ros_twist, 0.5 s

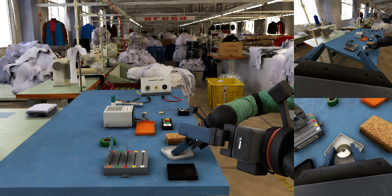R 774 -209 21, 73 -22 -64, -29 -96 0, 48. L 700 279 256, 70 -71 -7, -70 -66 -28, 110. Camera 737 791 432, 14 -97 -22, -99 -14 -2

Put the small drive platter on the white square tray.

right_twist: {linear: {x: -0.001, y: -0.001, z: 0.001}, angular: {x: 0.00, y: 0.00, z: 0.00}}
right_gripper: {position: 0.058}
left_twist: {linear: {x: 0.000, y: 0.000, z: 0.000}, angular: {x: 0.00, y: 0.00, z: 0.00}}
left_gripper: {position: 0.110}
